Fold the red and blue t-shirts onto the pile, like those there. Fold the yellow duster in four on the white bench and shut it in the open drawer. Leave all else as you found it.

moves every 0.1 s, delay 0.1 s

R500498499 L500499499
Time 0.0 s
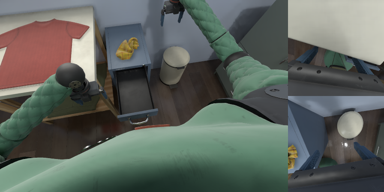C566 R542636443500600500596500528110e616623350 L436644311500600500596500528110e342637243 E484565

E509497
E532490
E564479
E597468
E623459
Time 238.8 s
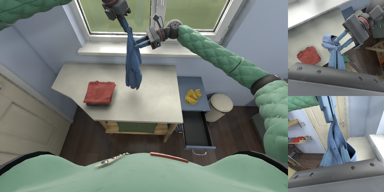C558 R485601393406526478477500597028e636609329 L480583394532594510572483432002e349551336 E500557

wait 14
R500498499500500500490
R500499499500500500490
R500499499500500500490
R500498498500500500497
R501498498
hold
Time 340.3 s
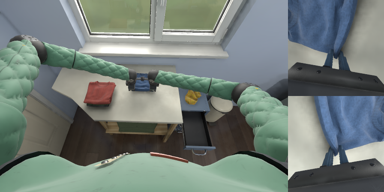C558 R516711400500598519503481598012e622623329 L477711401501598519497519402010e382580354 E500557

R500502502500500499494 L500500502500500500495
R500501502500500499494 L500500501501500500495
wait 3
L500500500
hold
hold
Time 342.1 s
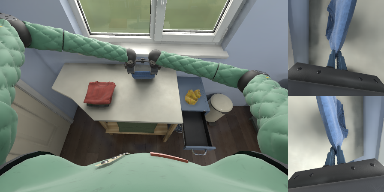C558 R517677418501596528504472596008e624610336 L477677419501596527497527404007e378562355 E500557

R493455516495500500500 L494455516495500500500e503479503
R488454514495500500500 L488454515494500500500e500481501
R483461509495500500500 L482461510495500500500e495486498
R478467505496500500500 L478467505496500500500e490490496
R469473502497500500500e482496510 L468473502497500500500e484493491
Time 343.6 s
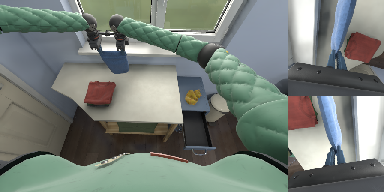C558 R459643427501599514503486599008e572594361 L420642428500599513496513401007e344540329 E500557

R455497496e449495503 L454497496e485506485
R458497496e451494501 L458497496e489504487
R462497496e454496500 L463497497e489505489
R471499496e461498499 L471498497e494506493
R480498497 L479498497e498505498
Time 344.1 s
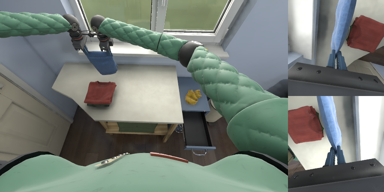C558 R439643426501599514503486599008e555592362 L400643427500599514496514401007e336541320 E500557

R490497498 L490497498
R498498498
hold
hold
hold
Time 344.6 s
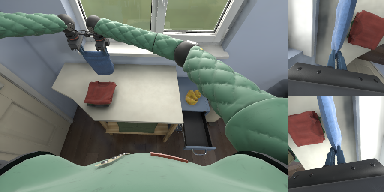C558 R435643425500599514503486599008e550591362 L395642427500599514496514401007e333541317 E500557

hold
hold
R502498498
hold
hold
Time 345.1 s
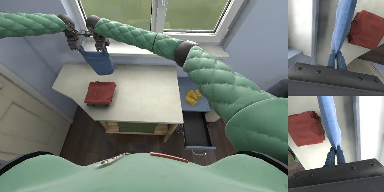C558 R435643425500599514503486599008e550592362 L395643427500599514496514401007e334541317 E500557

hold
hold
hold
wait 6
R500500488502500500500 L502501487502500500500
R500505478505500500500 L501505476506500499500
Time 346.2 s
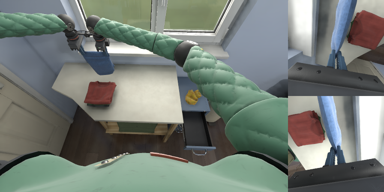C558 R435643425500599514503486599008e550592362 L395643427500599514496514401007e333541317 E500557

R500512470510500500500 L499513468511500499500
R499519465514500500500 L499521464514500499500
R499525464515500499500 L500526464515500500500e485515477
R500529465515500499500 L500529465515500500500
R500529466514500500500 L501528466514500499500
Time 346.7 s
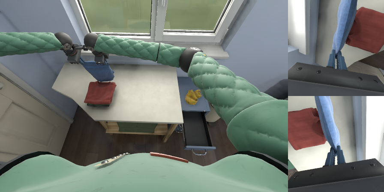C558 R434652410501594534503466594008e557599360 L395652411501594534497534406007e323547302 E500557

R500528466513500500500 L501528465513500499500
R500528465513500499500e495516492 L500528464513500499500
R500529464513500499500e492516492 L500529464513500499500
R500529465513500500500 L500529465513500500500
R501530466513500500500 L501529467513500500500
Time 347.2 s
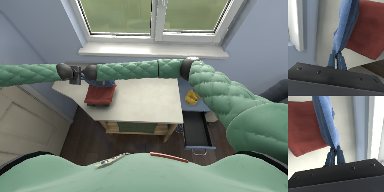C558 R434669391502582557503443582008e558609356 L395669392502583556498556417006e315558286 E500557

R501531467513500499500 L501530467514500500500
R500531468513500499500 L501531467514501500500
R499528470512500500500e483518488 L499529470513501500500
R500525473511500500500 L499525474512500500500
R501520479510500500500 L501520479510500499500e503517498
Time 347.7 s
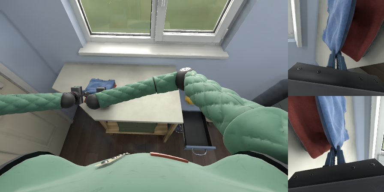C558 R433686374502566575502425566008e554620350 L394686375503567575498575433006e313571276 E500557

R500515484507500500500 L502514485508500499500
R501507491504500500500 L501506491
hold
R501499499 L501498499
hold
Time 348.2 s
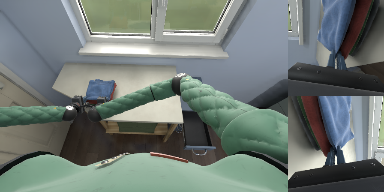C558 R433693368502557582502418557008e551625347 L394693369503558581499582442006e314576274 E500557

hold
hold
R501494500500500499518 L500495501501500501520
R502490498501501499530 L499491500501500501532
R501490487 L499490488
R500490473499500500500e494503498 L500489473500500501500
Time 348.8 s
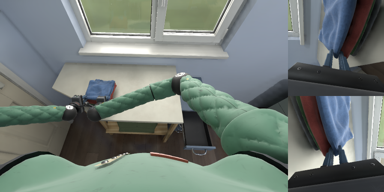C558 R433691367503557582502418557027e550624347 L394692369503557582498582443029e313576273 E500557

R500485463495500500500e495503497 L500485463496500501500
R500479460491500501500e498505496 L500479460490500500500
R500474470487501503500e503504498 L500474470487500499500
R502471482485502504500 L500471482485500498500
R509473493486504507500 L498472493486499495500
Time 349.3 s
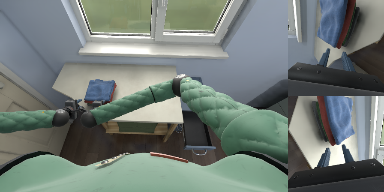C558 R433682351502568574504426567038e551626346 L393682352502567574498574433038e309566261 E500557

R516475499488505511500 L495475499487499493500
R524477502489506512500 L491477501488499492500
R531478502488506511500 L487477501488498492500
R539480502488506511500e550502494 L483479501488498492500
R545481505489506511500 L480481502488498492500
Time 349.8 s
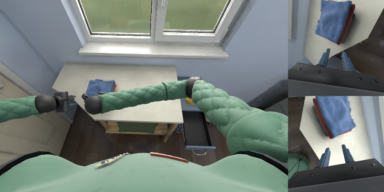C558 R445668350493584553524450583038e575629343 L388668351511584553509553416038e305554245 E500557

R548484508490506511500 L479484503489498492500
R546488509490505510500 L480487504490499493500
R540491509492504508500 L483490503492499495500
R531494507495503505500e534494491 L487493503494499496500
R517497503497501502500 L494497501
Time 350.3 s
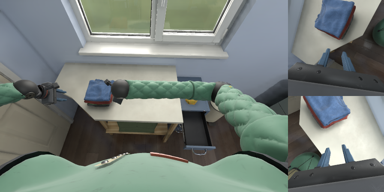C558 R466661354482590540539469587038e600630337 L377662353520590539516536408038e304552239 E500557

R505498501499500501500 L498498500
hold
hold
hold
hold
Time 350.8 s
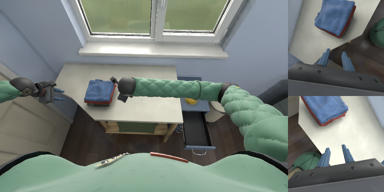C558 R470661355480591537540473587038e606628335 L375661354522590537517533407038e305551239 E500557

R502499499
R502499499 L503499499
hold
hold
hold
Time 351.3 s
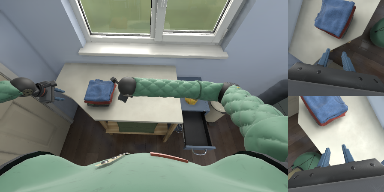C558 R470661355480591537540473587038e606628335 L375662354522590537517533407038e304551239 E500557

R512499503499503500500 L501497504499501500500
R525499507498506501500 L502496510498502499500
R536500511497507502500 L503495516497502499500
R544500514496509502500 L502494520497502500500
R548502514495510501500e535492486 L503493522497503500500
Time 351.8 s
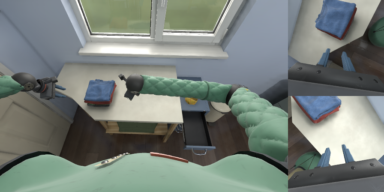C558 R482662360482592536548477584038e615628332 L376660360524591533515530406038e305552244 E500557

R546503514496510501500e533491486 L503494522497503499500
R545503514496510501500e532491484 L503495521497503499500
R543504513495510502500e530491483 L503495520497503499500
R545505514495511502500 L504495521496504499500
R544506513496510501500 L504495520496503499500e505501531
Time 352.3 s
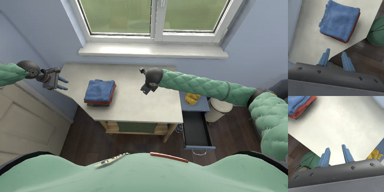C558 R506664367486594530565486575038e635623321 L377658372527593525510524403038e306555255 E500557

R544506513496510501500 L504495520497503499500
R544507513496510502500 L505495520497503500500
R543507513496510502500 L505497518497503500500
R542508513495510501503 L505497519497503499500
R542509513495510501500 L504498518497503499500
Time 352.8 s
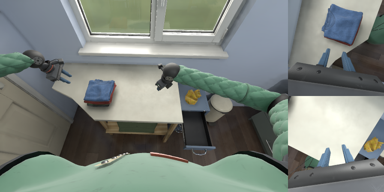C558 R530668375489596524578494562038e650617310 L378657383530594517504517402038e308555268 E500557

R542509514496511501500e517489488 L505498518497503499500
R540509512496510501500 L505497518497503499500
R540509512496510501500 L505497518497503499500
R539510512496510501500 L506498517497504499500
R538512512496509500505 L507498517498504499500
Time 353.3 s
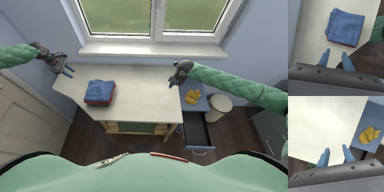C558 R554675383491598517590501544041e661611300 L381657395533594509497510401038e312557283 E500557

R540515513497509499500 L507499517498503499500
R538517512497509499500 L508499516498503499500
R538520511497509499500 L509499516498503498500e513503528
R538522511497509499505 L510499516498503498500
R536524511497509499500 L510499516498504499500
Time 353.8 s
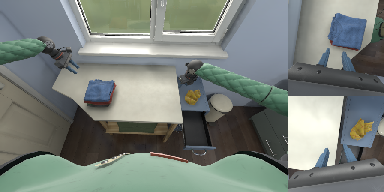C558 R575686390495599512596502528051e665610294 L385657405537593502491506401038e317559294 E500557

R536525512496509499503e497503503 L511500515498504499500
R536526512496509499500 L512499515498503498500
R536528511497509499503 L511500514498503498500
R535530510497509499500 L512500514498503499500
R534530510497509499500 L513500514498504499500
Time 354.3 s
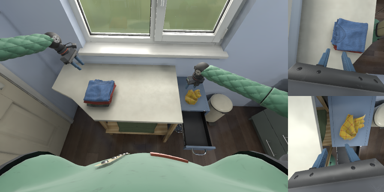C558 R592700396498600505599502512057e665611293 L390658412540592496485502401038e322561303 E500557

R531529510497509499500 L512500513499503499500e518506527
R527526509498508499503 L511501511499503499500e517505524
R522520507498506499500 L508500508499502499500
R516515504499504499500 L507500505499502499500
R508507501 L503499502
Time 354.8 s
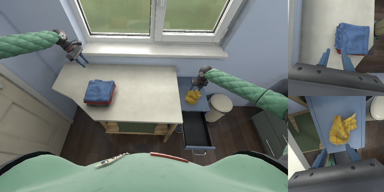C558 R607715402499600500600501498060e661615294 L395659419541591491480500402038e328563312 E500557

R502501499500501500500
R500498499
hold
hold
hold
L500499499
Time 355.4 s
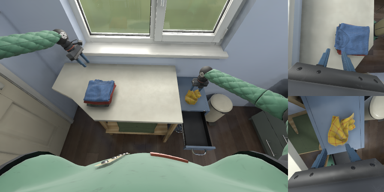C558 R608716402500600500600500496060e660616295 L396659419541591491479500402038e329564313 E500557

R499499500 L499499499
L499499499
hold
hold
R505502500500500501500 L511496496500499498500
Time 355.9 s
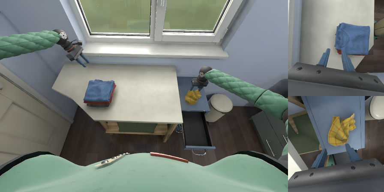C558 R608717402500600500600500496060e660616295 L396659419541591491479500402038e329564313 E500557

R511505501500500503496 L524494493500498496500
R516508502501500505500 L536492490499497494500e507505509
R519510503501500506496 L544489489499497492500e507504509
R520511504500500507500 L546489488499497492500e507506508
R520510504500500507497 L546490487499497492500e508509509
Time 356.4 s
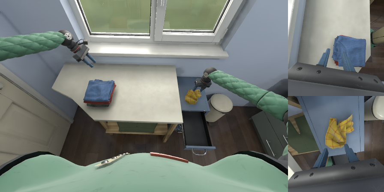C558 R615721404492600500600508496052e661617293 L413656415551586492484500401038e329564313 E500557

R520510504501500506500 L546490488499497491500e509509510
R520511504501500506497 L546490488499496491500e509509510
R520511504501500507500 L546490487499496491500e508510508
R520511503501500506497 L546491487500497492500e510512510
R520510504501500506500 L546490488500497492500e511513511
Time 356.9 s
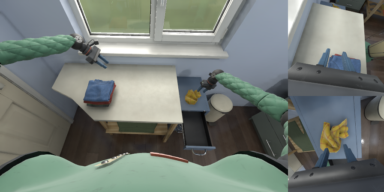C558 R626728406479598501598521496043e659619293 L438651409564577494490501400038e331567315 E500557

R518510504500500506500 L545489488499497491500e512513512
R517509503500500506500 L541491488499497492500e512511512
R516508503501500505497 L536492490499497493500e511510511
R512506502501500504500 L529493492500498494500e510509510
R508504501500500503500 L522494493500498495500
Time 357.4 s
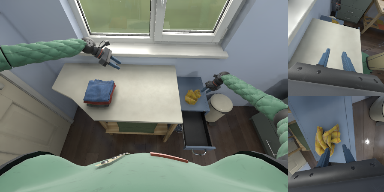C558 R636734409468595501595532497040e655623294 L461647403574567497496500400038e334571318 E500557

R504500500 L511496495
R501498499 L501498498
hold
hold
hold
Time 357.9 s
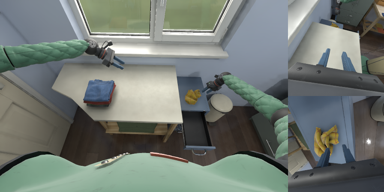C558 R638735409466594501594534497040e654624295 L465646402576565498497500400038e335572320 E500557

hold
hold
R499497499 L498499498
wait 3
R499499501501496499500
R498500503502491499500
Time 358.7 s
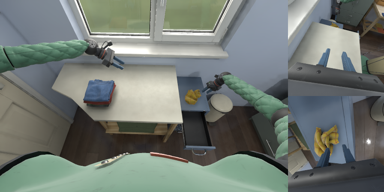C558 R637735409466594501594534497040e654624295 L465646402576565498497500400038e335572319 E500557

R497500504502486498500
R497500505502483497497
R497501506503482497500
R498500506503481497500e483500523
R498500506503481497500e482499524
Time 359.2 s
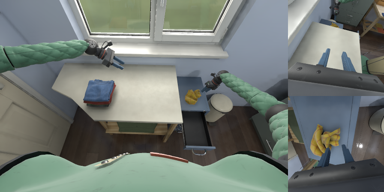C558 R637736412470595496592530523037e650624301 L465646402576565498497500400038e335572319 E500557

R497500506503482496500
R497501505503481496500
R498501505503482497500
R497501506503482497497
R497501506502482497500
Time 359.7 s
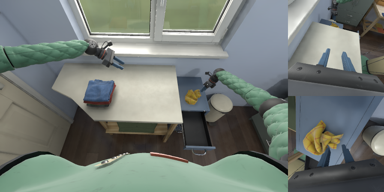C558 R636738416478597492579523557037e645623308 L465646402576565498497500400038e335572319 E500557

R498500506502482497500
R498500506503481497500
R497501506503481496500
R497501505503482496500
R498500505503482497500
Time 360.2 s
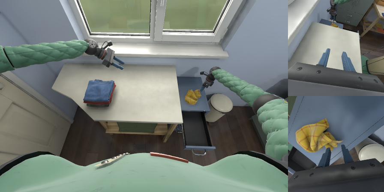C558 R635739420487599490555515582034e640623313 L465646402576565498497500400038e335572319 E500557

R498500506503482497497
R497501507503481497500
R497501506503482497500e483500517
R498501505503483497500
R499499504502485497500
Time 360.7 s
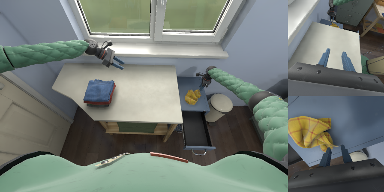C558 R633741424495600492523508597031e637623317 L465646402576565498497500400038e335572319 E500557

R499499503502489498500
R499499502502492499500
R499499500501495499500
hold
R500498499500500500500
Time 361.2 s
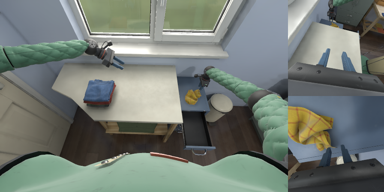C558 R633742426500600495504505600031e636622318 L465646402576565498497500400038e335572319 E500557

hold
R500499499500499500497
R500504498500495500500
R500509497500490500500
R500511496500488500500
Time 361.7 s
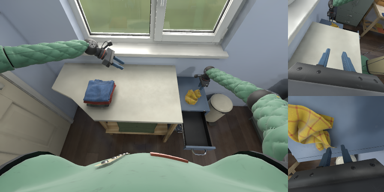C558 R633743426500600495500505600029e635623318 L465646402576565498497500400038e335572319 E500557

R501511496500488500496
R501512496500488500500
R501511496500489500500
R499506497501493500500
hold
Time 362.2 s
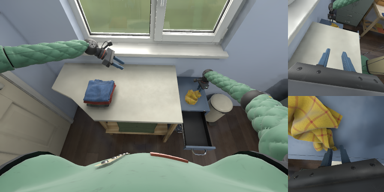C558 R634750424501600494477506597024e630626320 L465646402576565498497500400038e335572319 E500557

hold
hold
hold
R500499499
R500500499
R500500499
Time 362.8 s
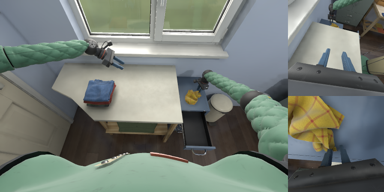C558 R634751424501600495476505597024e630626320 L465646402576565498497500400038e335572319 E500557

R500500498
R500500498
R500500498500500500494
R500500497
R500500497500500500489
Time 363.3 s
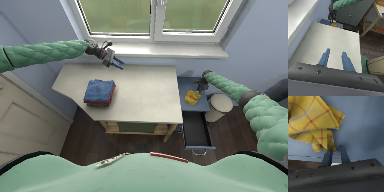C558 R634752424501600495476505597024e629627320 L465646402576565498497500400038e335572319 E500557

R500499497
R500499496500500499476
R500500495
R501499495
hold
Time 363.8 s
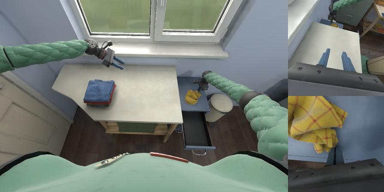C558 R634752423502600495476505597003e630627319 L465646402576564498497500400038e335572319 E500557

hold
R499500498
hold
hold
R498488497500501500500
R495476495500503501500
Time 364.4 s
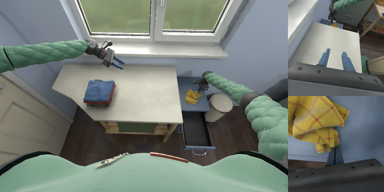C558 R634752422502600495476505597002e631627319 L465646402576564498497500400038e335572319 E500557

R493463494500505501500
R491453492500506501500
R489450492501505502500
R487450491501504503500e523481491
R485450491501504503500
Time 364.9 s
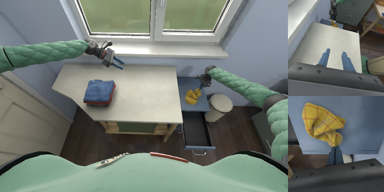C558 R629731419500600496484504599002e647619310 L465646402576565498497500400038e335572319 E500557

R485451491501504504500
R484452490501504504500
R485451489501504504500
R485452489501504504500
R486452490501504504500e512484495
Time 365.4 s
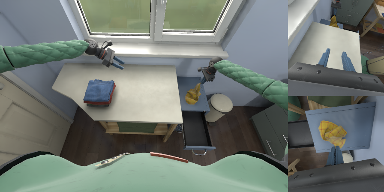C558 R621705413494600499492500600002e662607301 L465646402576565498497500400038e335572319 E500557

R487451490501503503500
R488450490500503503500
R489450491
R489450491499502502500
R490449491499502503500
